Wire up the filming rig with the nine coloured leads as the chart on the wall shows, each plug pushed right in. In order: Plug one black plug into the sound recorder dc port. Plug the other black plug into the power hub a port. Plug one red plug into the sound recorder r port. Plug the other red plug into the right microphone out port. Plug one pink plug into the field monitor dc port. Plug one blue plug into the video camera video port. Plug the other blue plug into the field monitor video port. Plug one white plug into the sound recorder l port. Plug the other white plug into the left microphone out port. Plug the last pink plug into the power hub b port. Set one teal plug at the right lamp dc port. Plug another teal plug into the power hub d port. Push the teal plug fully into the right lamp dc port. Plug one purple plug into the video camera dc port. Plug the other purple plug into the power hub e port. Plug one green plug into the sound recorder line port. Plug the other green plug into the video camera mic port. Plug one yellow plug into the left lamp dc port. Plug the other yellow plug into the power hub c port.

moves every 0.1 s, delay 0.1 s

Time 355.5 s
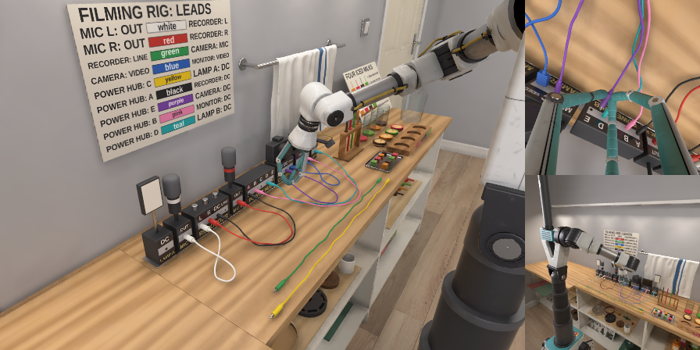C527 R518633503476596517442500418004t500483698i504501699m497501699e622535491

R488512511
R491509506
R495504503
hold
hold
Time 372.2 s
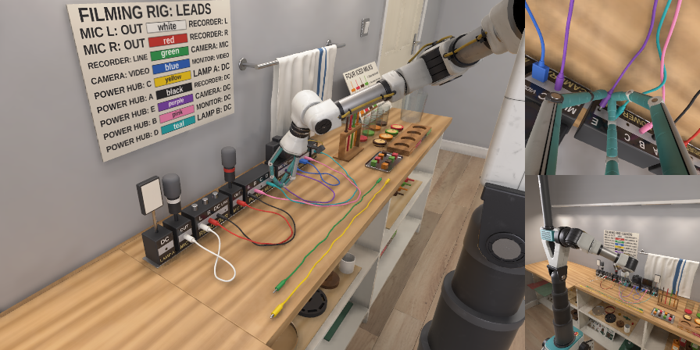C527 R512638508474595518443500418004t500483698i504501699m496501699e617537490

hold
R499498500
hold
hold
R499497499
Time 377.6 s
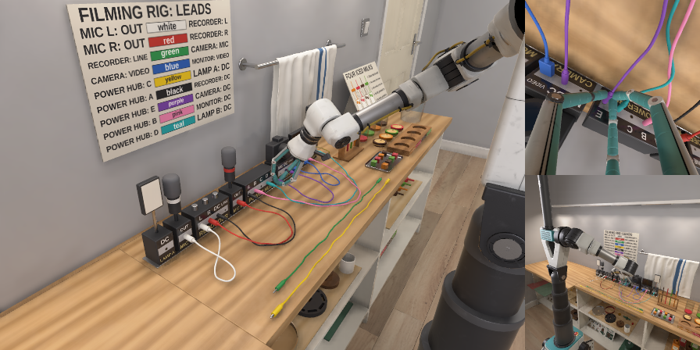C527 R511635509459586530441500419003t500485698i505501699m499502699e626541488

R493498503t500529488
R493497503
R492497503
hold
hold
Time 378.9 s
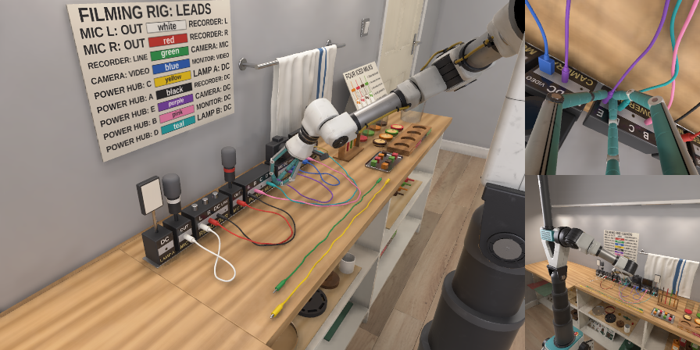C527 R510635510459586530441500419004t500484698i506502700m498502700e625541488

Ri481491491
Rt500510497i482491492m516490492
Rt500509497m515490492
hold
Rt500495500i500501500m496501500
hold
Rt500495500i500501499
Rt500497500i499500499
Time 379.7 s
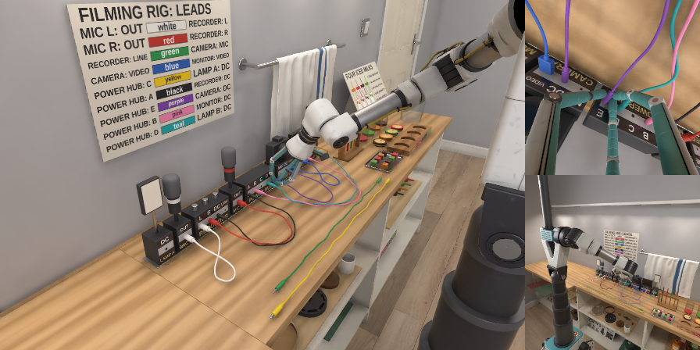C527 R510635510459586530441500419010t500479698i506503700m494504700e626541488

Rt500499500i498500498m500499499
Ri498499499m500498499
Rt500501501i497498499
Rm501497499
Rt500501500i497497499
Rm502497499
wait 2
R501496498
R502492496
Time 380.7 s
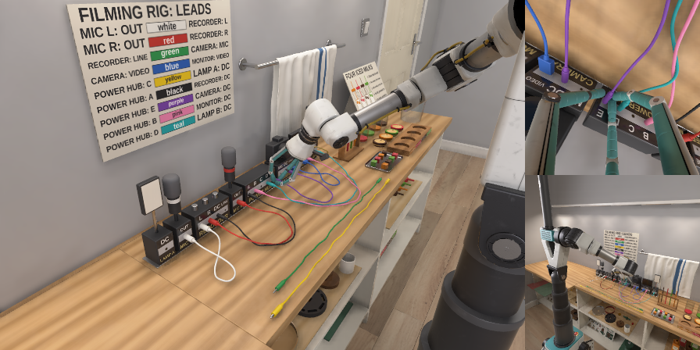C527 R510635510459586530441500419010t500479698i505503699m494503699e626541488

R505485494
R509478491i501500500m501502500
R514476485500498500500t500499501
R517476478499495499500t500498501
R514480468498487496500t500497501
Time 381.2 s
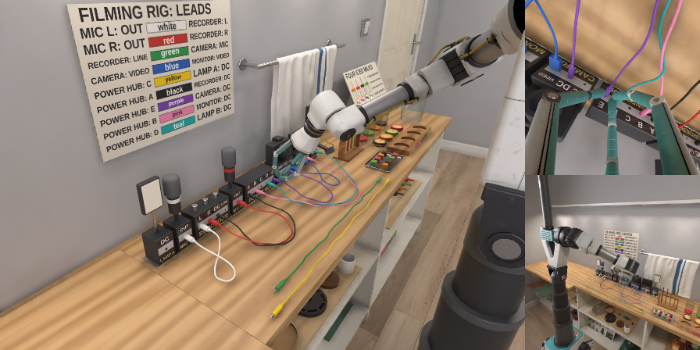C527 R514628506458586530442500418011t500478699i506503699m494503699e630537489

R509485459497479493500
R502491446496473491500
R498496436496470490500e487491506
R495498430497469489500e478496505
R494500428498468489500e471500504
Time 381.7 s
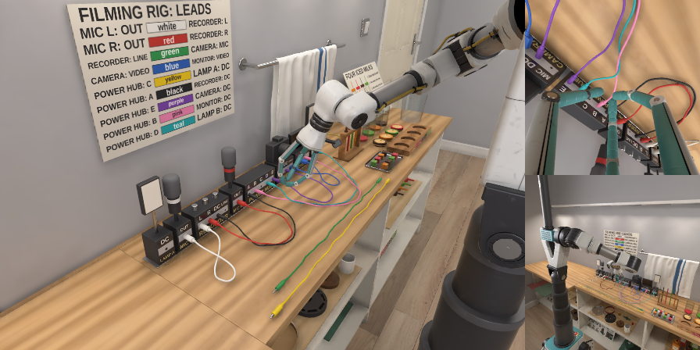C527 R517624483461592511475501403012t500476699i506503699m495503699e632532492

R494500427499468489500
R495501426500468489500
R495500426501469488500
R494501426502469488500
R493500425503468489500
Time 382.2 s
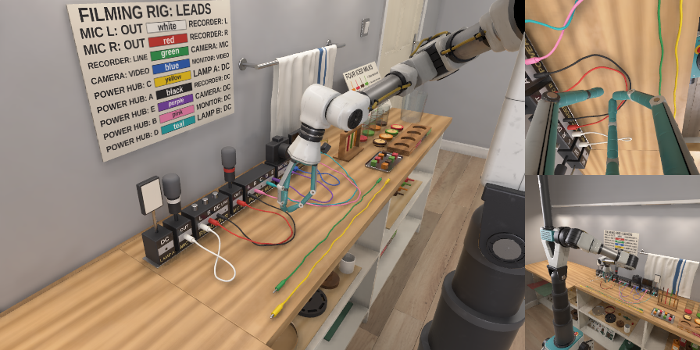C527 R515625446479598494529501404012t500476699i506503699m495503699e609536491

R494500425504468490500
R495501425505469490500
R495502427506470491500
R496508435506473493500e439508471
R497513446505478495500
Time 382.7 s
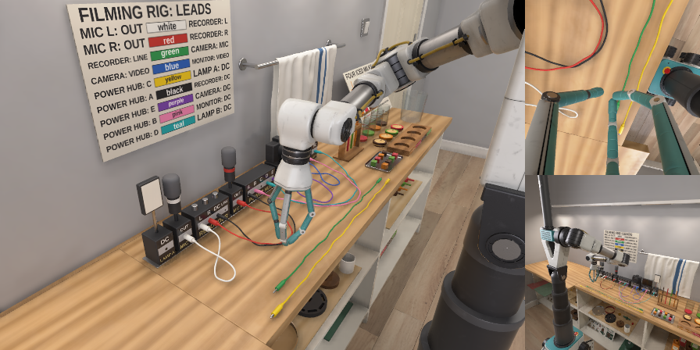C527 R514626416495600495568500427012t500476699i506503699m495503699e584540483

R498515461504484496500
R499513473503490498500
R500508486501494499500
hold
hold
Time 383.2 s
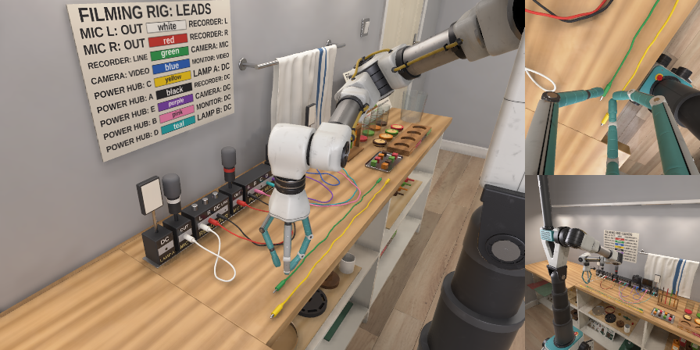C527 R513632402500600500582500442012t500476699i506503699m495503699e568544473

hold
R500499498
R500500498
R499505498
R499511499501501500500
R499518498
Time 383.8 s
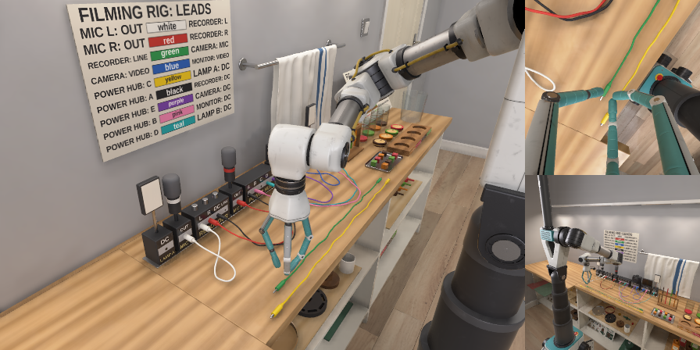C527 R513633402500600500582499442012t500476699i506503699m495503699e568544473

R499522498500501500500
R499522498
R499519499
R500514499
R500509499
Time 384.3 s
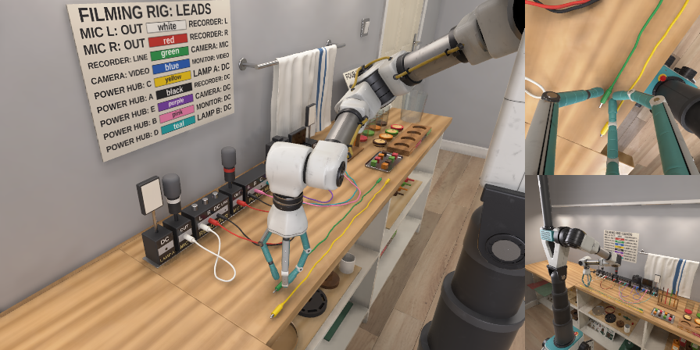C527 R513642401501600500581499441012t500476699i506503699m495503699e569548470

R500505498
R501503498i499500500
Rt500499501i498501501m499499501
Rt500498501
Rm499498501
Rt500503500i497499500m502499500
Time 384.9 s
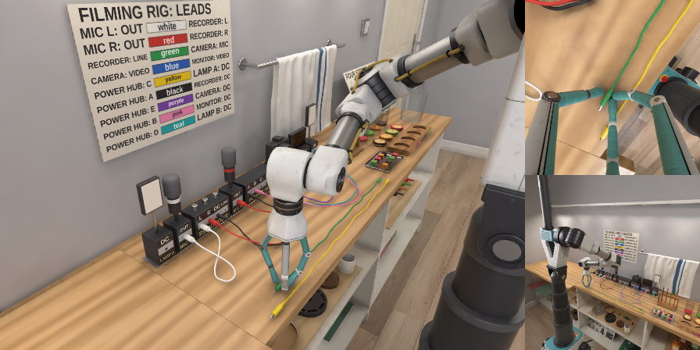C527 R512644402500600500581500441012t500476700i506503699m495503699e569549469

Rt500505500i496499500m503498500
hold
Rt500505500
Rt500505500
Rt500506500
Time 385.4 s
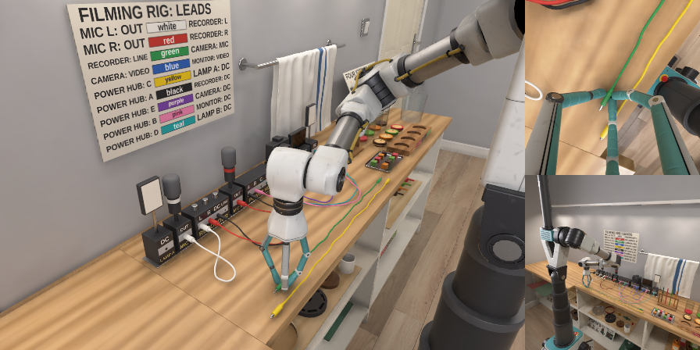C527 R512644401500600500581500441007t500482700i506502700m496503700e569549469

Rt500504499i494498498m505497498
Rt500509496i486493494m513492494
R501503499t500514494i479488490m520488490
R501500499t500515494i478489489m521488489
R501495500i479489490
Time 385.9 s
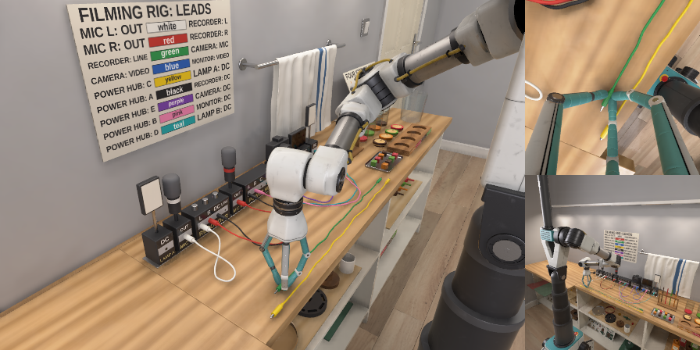C527 R512644401500600500581500441003t500485698i505502699m497502699e569549469

R501485500
R500475499m520488490
R500472498
R500476499
R501485499
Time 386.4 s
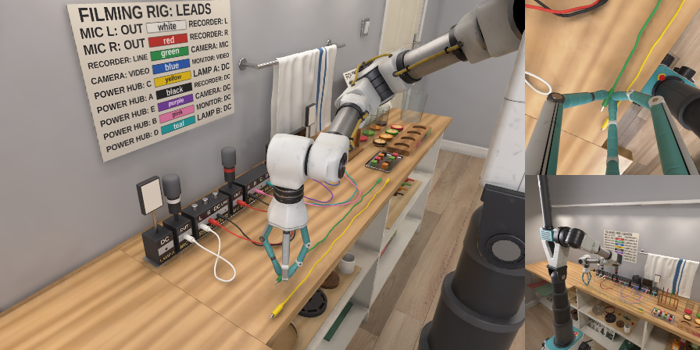C527 R512635401500600500581500441003t500485698i505502699m497502699e568545472

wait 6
R500500499
hold
hold
hold
R498493502500503500500
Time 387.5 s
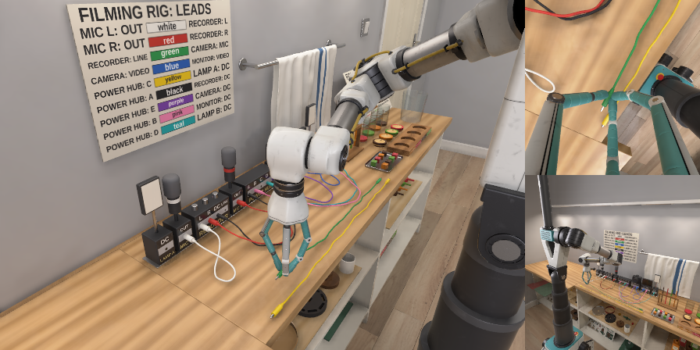C527 R513634402500600500581499441003t500485698i505502699m497502699e568545472

R496486506500507501500
R493477513499512501500
R491474519499517501500
R485479529498526502500
R481488537498535503500
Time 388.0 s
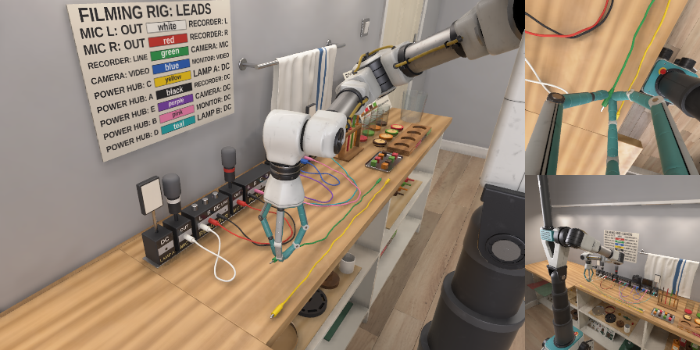C527 R509625409498600498566500425003t500485698i505502699m497502699e572541476

R478497543498542504500
R477501546499545505500
R476502547499546505500
R475502547500546506500
R475502547501546506500
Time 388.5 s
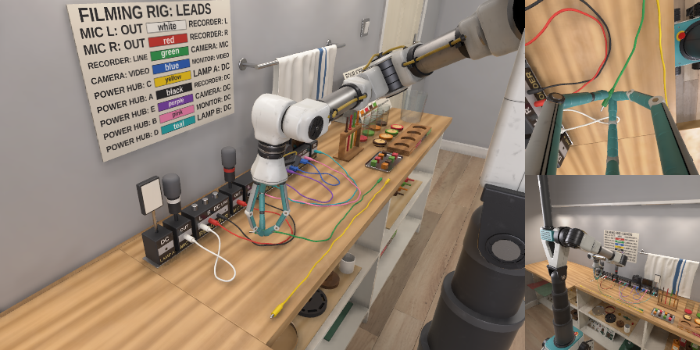C527 R497625430490600499503500400003t500485698i505502699m497502699e581544480

R476503546502546506500
R477506543502541505500
R479510539502535504500
R481515533502526503500
R483518527502518503500
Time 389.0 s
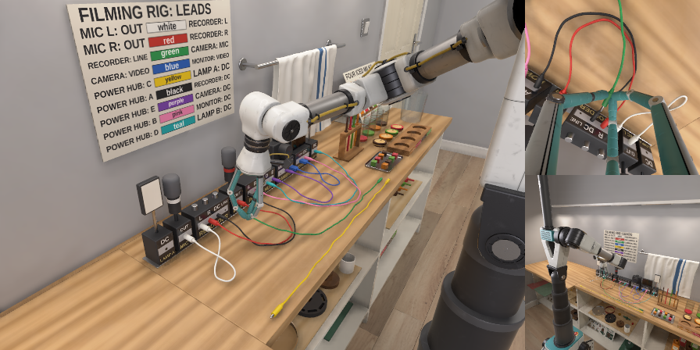C527 R487629450486599509445500417003t500485698i505502699m497502699e581548477

R484518521502510502500e492503494
R485516516
R487512511
R490508507
R495504503
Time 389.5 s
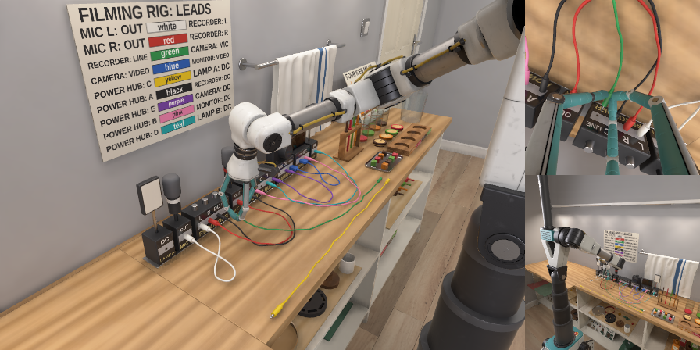C527 R480636458486598512438500422003t500485698i505502699m497502699e577549474

hold
hold
R500499498500501500500
hold
hold
hold
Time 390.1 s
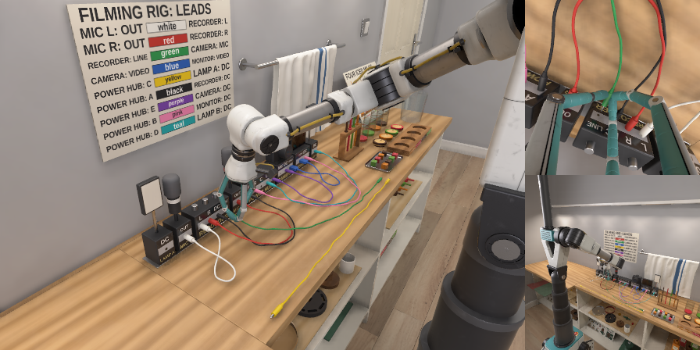C527 R480637458486598512437500422003t500485698i505502699m497502699e577550474

R499498500
R498498501501500501500
R496498503
R496498503
R496498502
R497498501
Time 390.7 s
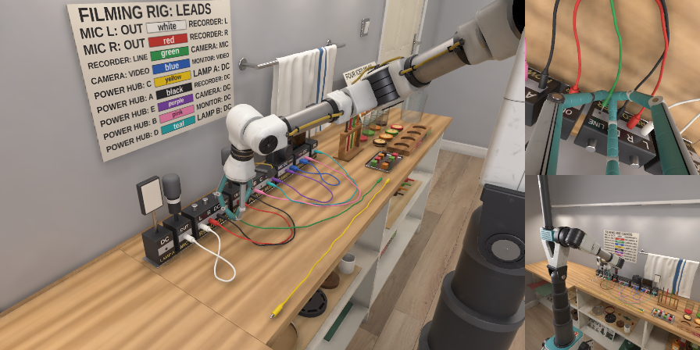C527 R478637459485598512437500422003t500485698i505502699m497502699e576549474

R498499501
hold
R499499500
hold
hold
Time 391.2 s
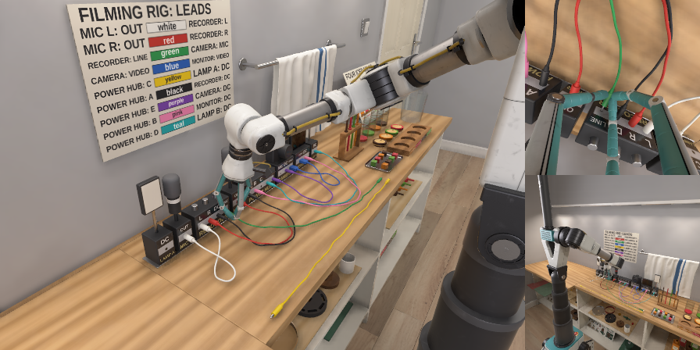C527 R477637460485598512437500422003t500485698i505502699m497502699e576549474

hold
hold
R500498499501499501500
R500497499501497502500
R500496499502496503500
R500496499503496504500
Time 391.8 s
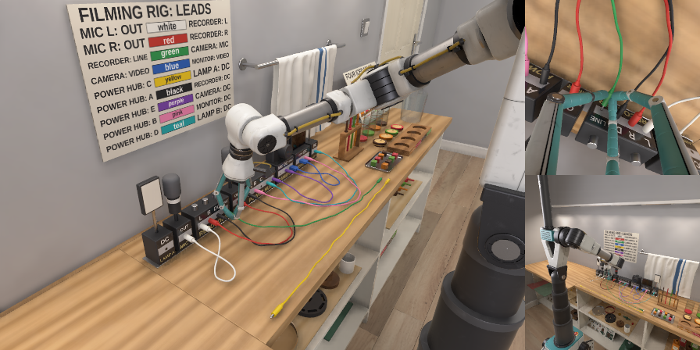C527 R477636460483598513439500421003t500485698i505502699m497502699e576549474

R499496499504497504500
R499496499503498504500
R499497499
hold
Rt500506499i482494493m516493493
